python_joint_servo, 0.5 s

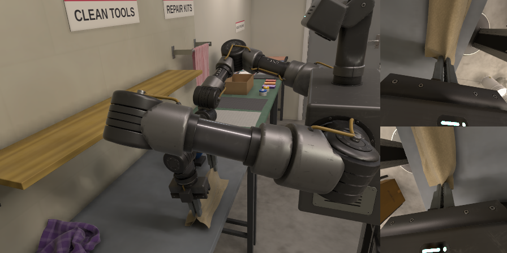R joints 108 20 -124 111 -54 15 -96, 454 -147 56, -15 9 -99, 99 8 -14, 3. L joints 107 18 -122 117 -52 10 -79, 422 115 56, -13 -11 -98, -99 -8 14, 4. Torso joints 734. Base. Camera 128 759 637, 38 -84 -38, -92 -38 -8
right.servo_j([1.879, 0.355, -2.159, 1.934, -0.947, 0.262, -1.681])
right.gripper.move(0.003)
left.servo_j([1.874, 0.313, -2.126, 2.042, -0.909, 0.183, -1.375])
left.gripper.move(0.004)
torso.move(0.734)
base.move(0.000, 0.000, 0.000)

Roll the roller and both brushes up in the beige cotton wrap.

right.servo_j([1.895, 0.383, -2.123, 1.942, -0.964, 0.375, -1.594])
right.gripper.move(0.000)
left.servo_j([1.906, 0.327, -2.119, 1.971, -0.924, 0.363, -1.514])
left.gripper.move(0.006)
